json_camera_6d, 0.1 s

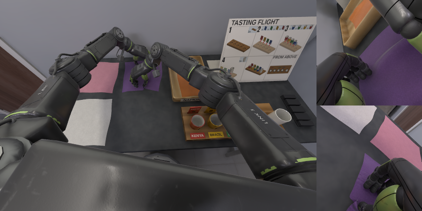R -99 -115 669, -2 50 87, -100 3 -3, 24, tips 15 27 124, 21 66 125, 4 67 125, -12 67 122, -28 68 109. L -92 -259 751, 2 28 96, -100 5 1, 61, tips 15 -9 124, 21 -85 125, 4 -85 125, -13 -86 121, -27 -88 109. Base. Head 10 60. Camera 539, 0 -50 -87
{"right": {"position": [-0.099, -0.115, 0.669], "rotation": [0.040, 0.866, -0.498, -0.999, 0.027, -0.034], "gripper": 0.024, "thumb": [0.015, 0.027, 0.124], "index": [0.021, 0.066, 0.125], "middle": [0.004, 0.067, 0.125], "ring": [-0.012, 0.067, 0.122], "little": [-0.028, 0.068, 0.109]}, "left": {"position": [-0.092, -0.259, 0.751], "rotation": [0.045, 0.958, -0.284, -0.999, 0.049, 0.008], "gripper": 0.061, "thumb": [0.015, -0.009, 0.124], "index": [0.021, -0.085, 0.125], "middle": [0.004, -0.085, 0.125], "ring": [-0.013, -0.086, 0.121], "little": [-0.027, -0.088, 0.109]}, "base": [0.000, 0.000, 0.000], "head": [0.174, 1.048]}

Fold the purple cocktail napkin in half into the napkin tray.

{"right": {"position": [-0.101, -0.114, 0.670], "rotation": [0.039, 0.866, -0.499, -0.999, 0.026, -0.034], "gripper": 0.000, "thumb": [0.017, 0.050, 0.117], "index": [0.021, 0.055, 0.122], "middle": [0.004, 0.062, 0.123], "ring": [-0.012, 0.063, 0.122], "little": [-0.027, 0.064, 0.109]}, "left": {"position": [-0.092, -0.259, 0.752], "rotation": [0.045, 0.958, -0.285, -0.999, 0.050, 0.010], "gripper": 0.062, "thumb": [0.015, -0.008, 0.124], "index": [0.021, -0.085, 0.125], "middle": [0.004, -0.085, 0.125], "ring": [-0.013, -0.086, 0.121], "little": [-0.027, -0.088, 0.109]}, "base": [0.000, 0.000, 0.000], "head": [0.173, 1.047]}
